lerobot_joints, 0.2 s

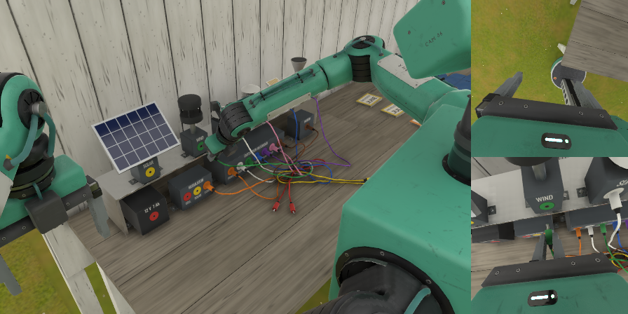R joints 96 32 -111 95 58 -62 80, 724 -156 180, 56 -4 -83, -7 -100 0, 13. L joints 120 75 -85 119 -66 115 -130, 413 390 453, 0 0 -100, 0 -100 0, 110. Torso joints 727. Base. Camera 18 453 814, 58 -58 -57, -73 -68 -5
{"right_j1.pos": 96.0, "right_j2.pos": 32.3, "right_j3.pos": -110.8, "right_j4.pos": 95.4, "right_j5.pos": 57.6, "right_j6.pos": -61.8, "right_j7.pos": 80.3, "right_grip.pos": 12, "left_j1.pos": 119.8, "left_j2.pos": 74.6, "left_j3.pos": -85.3, "left_j4.pos": 118.6, "left_j5.pos": -65.9, "left_j6.pos": 114.7, "left_j7.pos": -130.3, "left_grip.pos": 100, "t1.pos": 726.7, "forward.pos": 0.0, "left.pos": 0.0, "turn_left.pos": 0.0}

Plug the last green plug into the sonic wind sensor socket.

{"right_j1.pos": 96.0, "right_j2.pos": 32.1, "right_j3.pos": -110.0, "right_j4.pos": 92.2, "right_j5.pos": 59.8, "right_j6.pos": -60.6, "right_j7.pos": 76.8, "right_grip.pos": 0, "left_j1.pos": 119.8, "left_j2.pos": 74.6, "left_j3.pos": -85.3, "left_j4.pos": 118.6, "left_j5.pos": -65.9, "left_j6.pos": 114.6, "left_j7.pos": -130.4, "left_grip.pos": 100, "t1.pos": 726.7, "forward.pos": 0.0, "left.pos": 0.0, "turn_left.pos": 0.0}
